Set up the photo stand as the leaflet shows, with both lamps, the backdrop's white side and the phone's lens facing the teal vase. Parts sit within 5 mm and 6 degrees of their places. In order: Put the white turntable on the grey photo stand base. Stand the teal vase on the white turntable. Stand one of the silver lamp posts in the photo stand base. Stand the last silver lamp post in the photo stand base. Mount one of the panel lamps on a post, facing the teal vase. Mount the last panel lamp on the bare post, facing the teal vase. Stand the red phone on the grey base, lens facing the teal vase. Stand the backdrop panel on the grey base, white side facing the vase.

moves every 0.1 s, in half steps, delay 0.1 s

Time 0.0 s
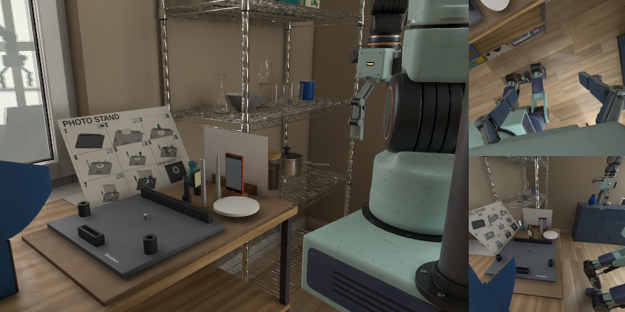C515 R579547453500600499578501563138e566433378

hold
B504499503
B516497509
B531495517
B545493525
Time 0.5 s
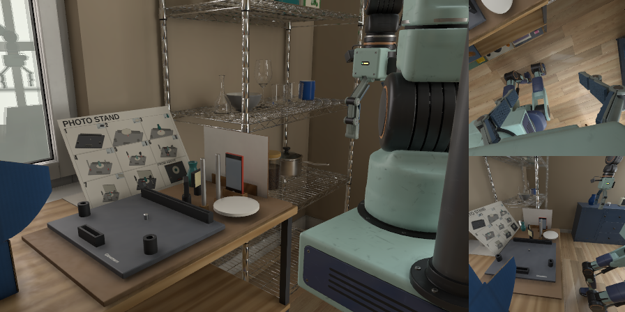C515 R576547456499600500577501564138e564433380

B553492530
B555492531
B553492530
B546493526
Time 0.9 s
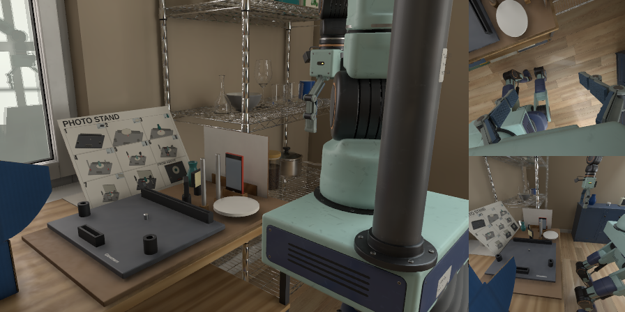C515 R556547476500600499571501571138e552433398

B534495520
B519497512
hold
hold
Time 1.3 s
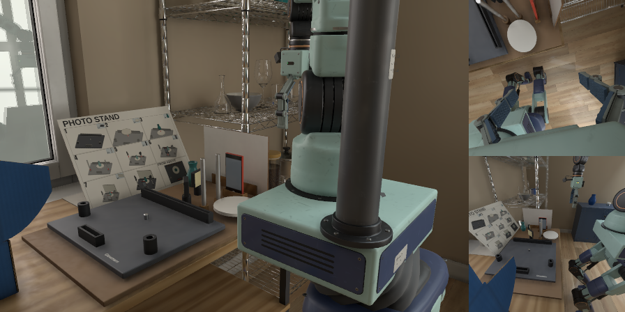C515 R543547487500600499567501574138e542433411

hold
hold
hold
hold
R484520505500504500500
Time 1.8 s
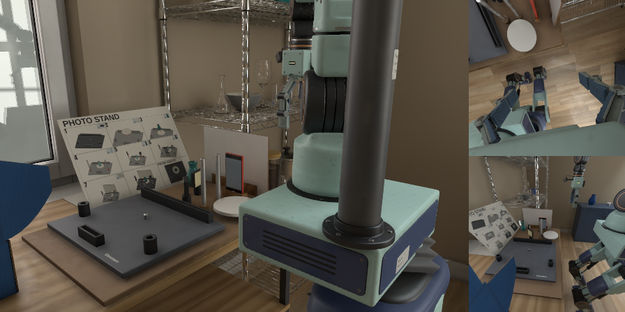C515 R544547486500600499567501574138e542433410

R464542511500508500500
R446564514500514500500
R437578517500520500500
R430584520502524501500
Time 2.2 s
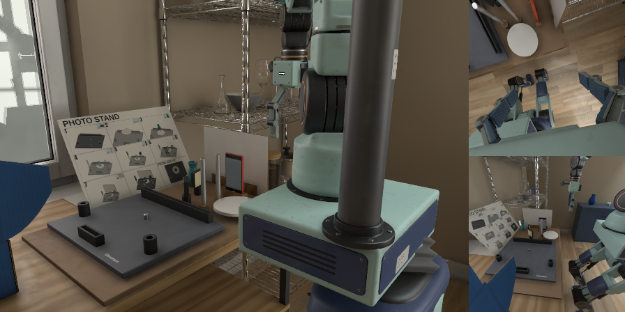C515 R537555488500600499571501570138e542434418

R430584520502526501500
R428584518502526501500
R429584521502526501500
R429584521503526502500
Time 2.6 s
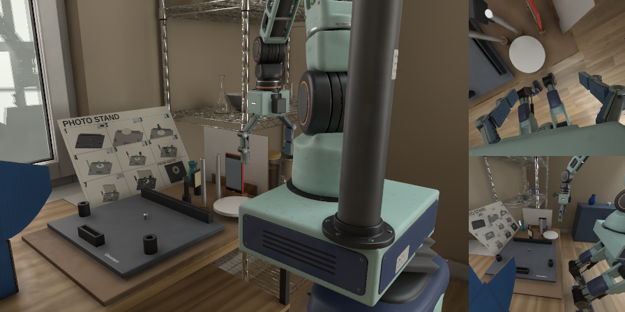C515 R522574493501600499583500555138e538439436

R431582518503526502500
R438578516502522501500
R446572514500516503500
R466556512502510501500
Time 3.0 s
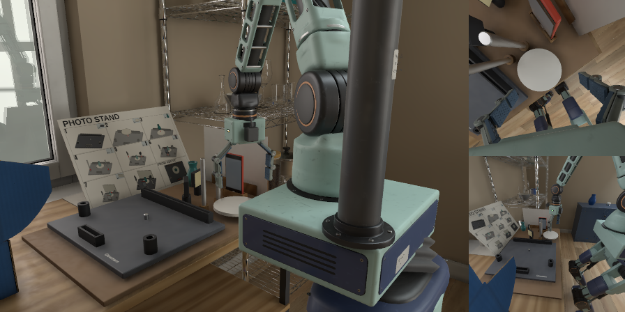C515 R506594497501600499593500537138e525451456

R482538507502506501500
R492520501
hold
hold
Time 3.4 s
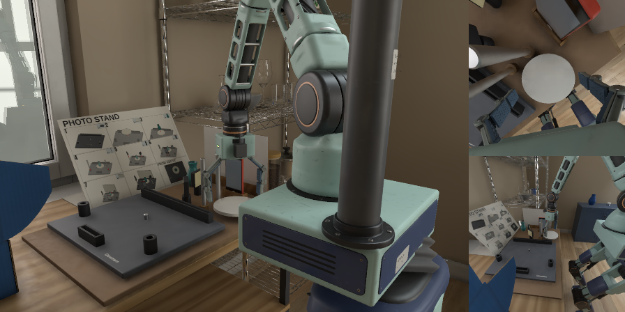C515 R502601498500600500594500534138e521454460

hold
R504512501
R509526502
R507534500
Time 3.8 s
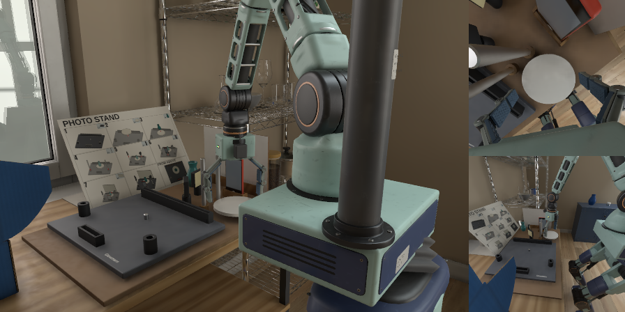C515 R503602498500600500594500534138e521455461

R502532501
R500520500
R500506500
hold
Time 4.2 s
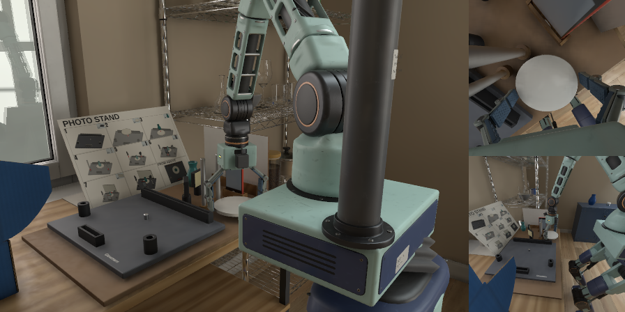C515 R503608499500600500594500534138e520459465

R500500500500500500485
hold
R500500500
hold
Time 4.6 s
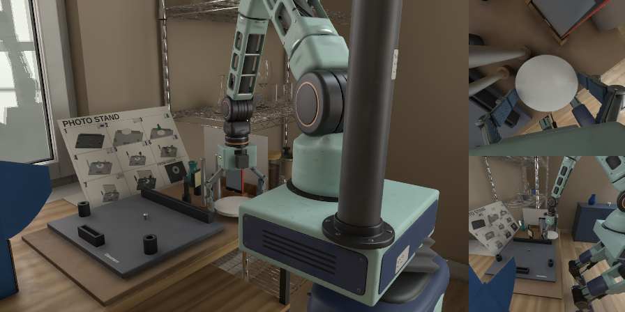C515 R504608499500600500594500534132e520459465

hold
hold
R500502500500500500493
R500502500500500500504
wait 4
R498476496500504500500
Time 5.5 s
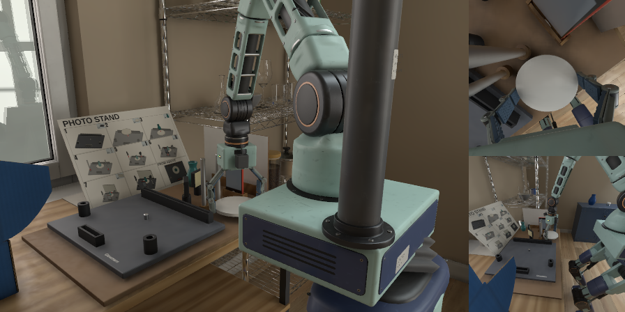C515 R503608499500600500594500534128e520459465

R494450488500506500500
R478426466500510500500
R459418441500516500500
R444424425500520500500
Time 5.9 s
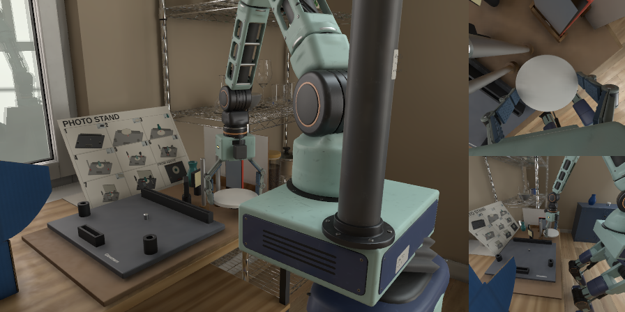C515 R501599495500600500596500529128e521452457

R439438416498520499500
R431446420497522500500
R420446429497524500500
R409446451497526500500
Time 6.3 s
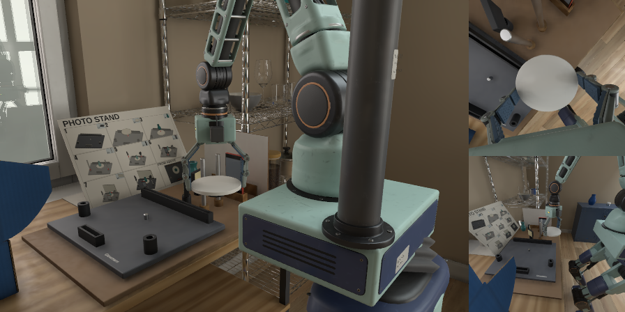C515 R488584478500600501599500514128e518442437

R398444475499526502500
R392446503499526502500
R393454525499524502500
R393478539499524502500
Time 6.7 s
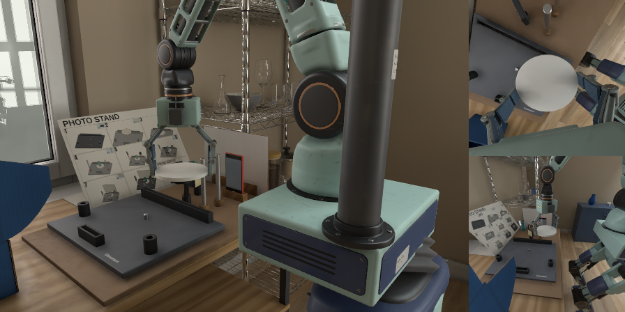C515 R467572472501600500600499494128e514441430

R397506540500524503500e439542541
R423552532500524503500
R454590521500522503500
R478606509502516504500
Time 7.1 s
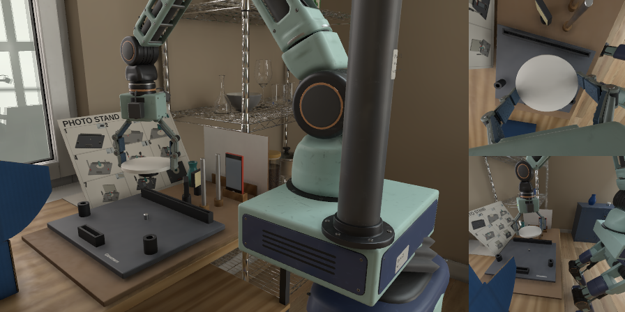C515 R446574480501600499597499476128e500450438

R492600504503514502500
R502574501502510501500
R503552500
R503524500
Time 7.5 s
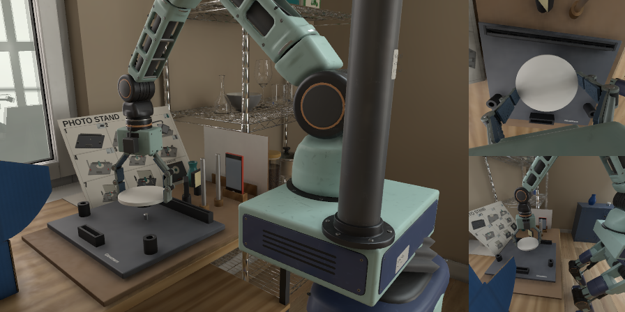C515 R443595481500600500594500465128e490460444

hold
hold
R500498500
hold
R500502500
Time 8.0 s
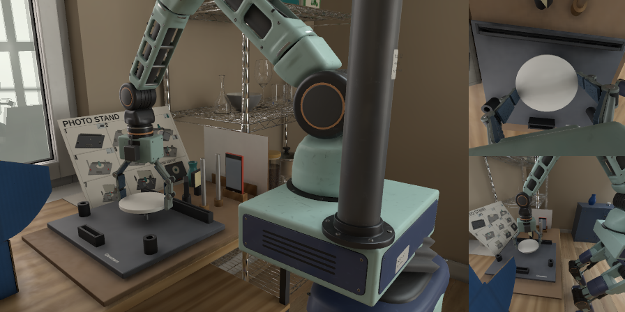C515 R443598481500600500594500465128e489462445

R502506501
R500508503
R500510503
R500510500
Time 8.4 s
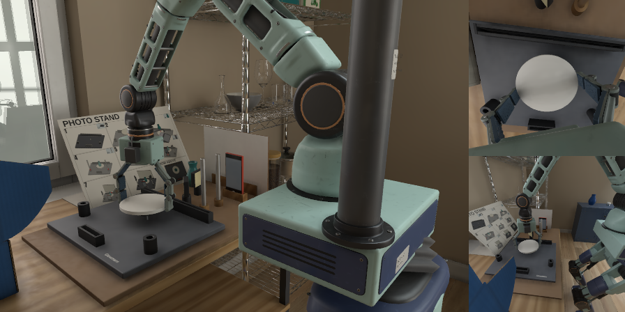C515 R443599482500600500594500465128e488462445

R500510500
R500510500
R500510500
R500510500
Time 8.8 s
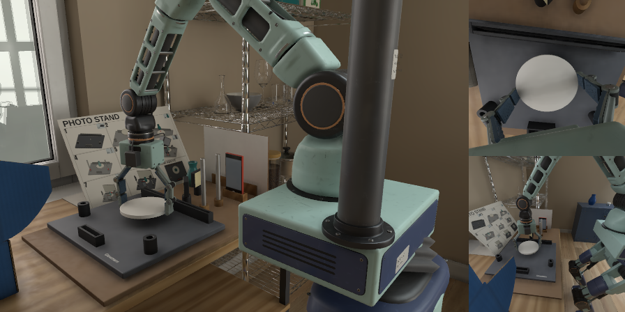C515 R443602482500600500594500465128e487464446

R500510500
R500510500
R500506500
hold
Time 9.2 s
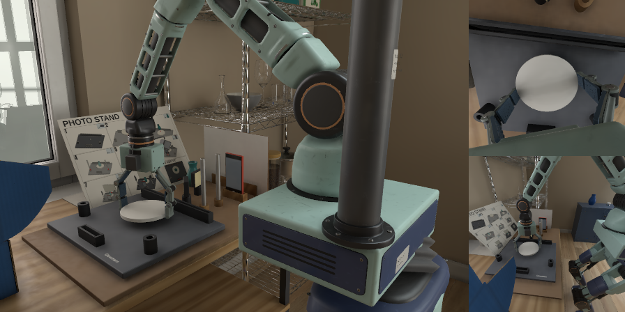C515 R443604482500600500594500465128e486465447

hold
R500500500
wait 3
R500500500500500500510
hold
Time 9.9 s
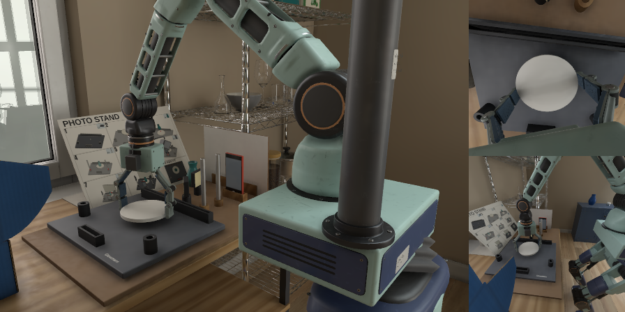C515 R443604482500600500594500465128e486465446

hold
hold
hold
hold
R500484500
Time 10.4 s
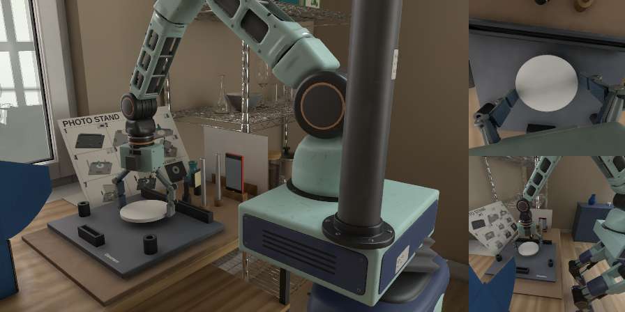C515 R443604482500600500594500465138e486465446

R502466504
R509440524
R518426552500502500486
R527438581503502500500
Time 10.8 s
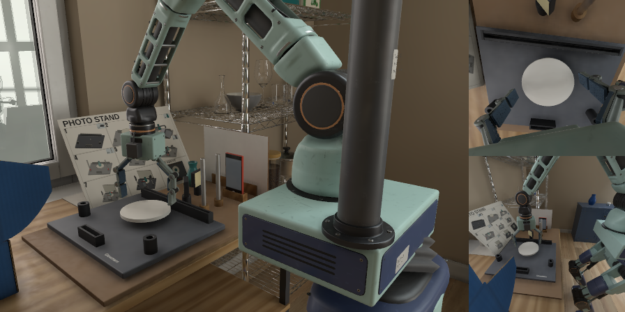C515 R444594485500600501594500465138e490461445

R532462597507500498473
R532478607509500494500
R533484608511500496480
R532486607511500496500
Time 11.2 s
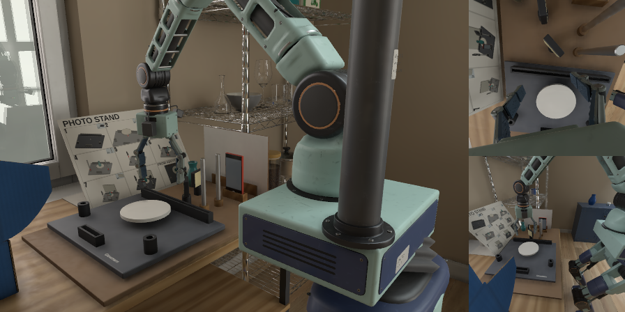C515 R451586506502600505593500465108e495460450

R534486611511500496477
R532488610510500497500
R533488608510500497488
R533486608510500497500
